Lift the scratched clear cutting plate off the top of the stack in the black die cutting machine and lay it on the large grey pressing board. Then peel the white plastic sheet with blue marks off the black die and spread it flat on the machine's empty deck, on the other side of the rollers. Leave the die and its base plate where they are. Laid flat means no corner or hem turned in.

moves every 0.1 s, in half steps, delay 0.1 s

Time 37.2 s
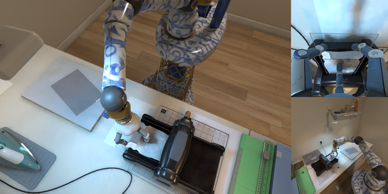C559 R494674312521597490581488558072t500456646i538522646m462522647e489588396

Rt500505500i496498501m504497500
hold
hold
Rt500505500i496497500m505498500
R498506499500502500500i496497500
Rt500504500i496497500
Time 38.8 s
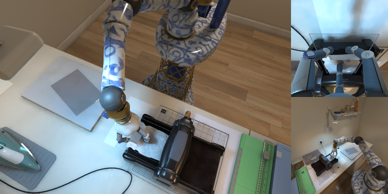C559 R494674312522597489581488557047t500475646i521513646m462523646e488589396

Rt500504500i496497500
Rt500504500i496497500
Rt500504500i496497500
Rt500504500i496498500
Rt500504500i496498500
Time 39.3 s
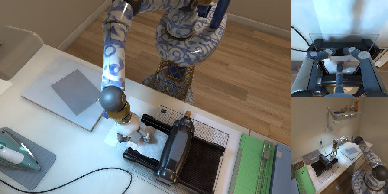C559 R494674312522597489581488557038t500482646i516509647m462523646e488589396

Rt500504500i496498500
Rt500504500i496498500
Rt500504501i496497500m500500501
Rt500504501i496497500
Rt500505500i495497500
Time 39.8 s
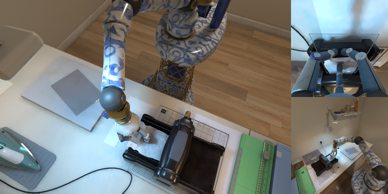C559 R494674312522597489581488557029t500488647i510505647m461523646e488589396

Rt500506500i495498500
Rt500506500i495497500
Rt500506499i495497499
Rt500507499i494496499
Rt500506497i493495496m505496500
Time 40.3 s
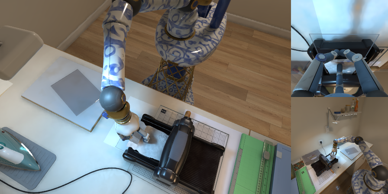C559 R494674312522597489581488557023t500494648i506505649m461523646e488589396

Rt500512493i485490490m514492498
Rt500517489i479485483m522487494
Rt500517490i479484483m521487494
R500504500m515491496
R503498500t500516491i481482484
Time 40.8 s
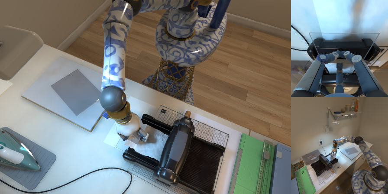C559 R495674312523597489581488557007t500498646i501508647m478512641e488589396

R504492498i480481484
R504488498t500516491
R504488498t500516491i480480484m502499500
Rm502499500
hold
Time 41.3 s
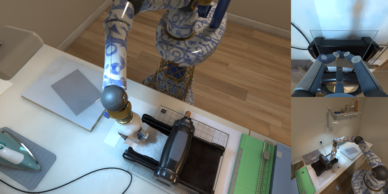C559 R496672312522597490581488557003t500499646i500509648m484509641e489587396

Rm502499500
hold
R499494502
R495480503
R492464504
R491450505
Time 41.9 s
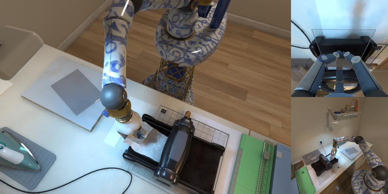C559 R494666312522597490581488557002t500499646i500509648m485509641e489585397

R495438506496498502500
R501426508493498505500
R508416509492500507500
R515412510491498508500
R515420510489498507500
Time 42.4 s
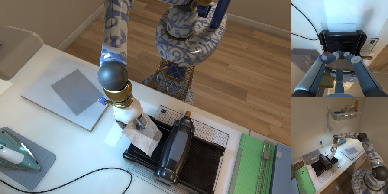C559 R496645315516597483581497559002t500499646i500509648m485509641e491572404

R514434508491498505500
R510456503493500505500
R506482502m501499499
hold
hold
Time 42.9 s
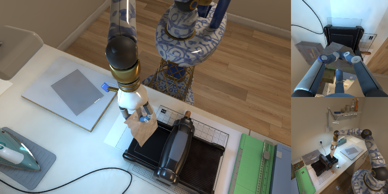C559 R498638315513597479581502559002t500499646i500509648m485508641e494564409

hold
hold
hold
hold
hold
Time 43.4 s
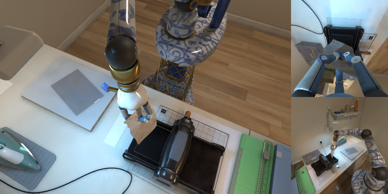C559 R498638315513597479581502559002t500499646i500509648m485508641e494565409

R511486499499484507500
R525470497497466513500
R538456497497452520500
R545450497497442523500
R552446495496434528500
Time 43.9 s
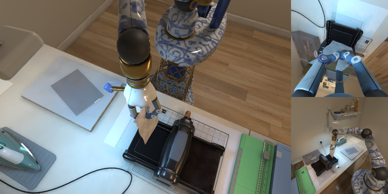C559 R505629315507598480555513582002t500499646i500509648m485508641e498561408

R553448494496430528500
R559454490497428526500
R562462485497428526500
R568472482499430527500
R570478479499428527500
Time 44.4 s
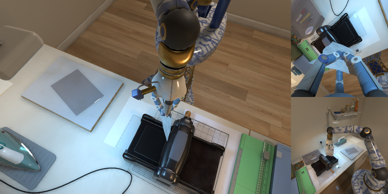C559 R521618312495598478487521597002t500499646i500509648m485508641e506557404

R569484477500428526500
R569488477501428524500
R568492475504428524500
R568498472507428523500
R567506469510428523500
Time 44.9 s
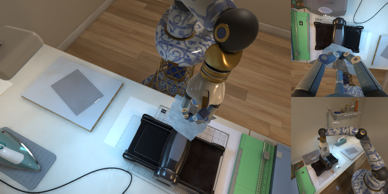C559 R540615305488596476425507566002t500499646i500509648m485508641e515559394

R565510469513428523500
R563514468516428522500
R560518469517428521500
R550524468518430522500
R541532471519430525500
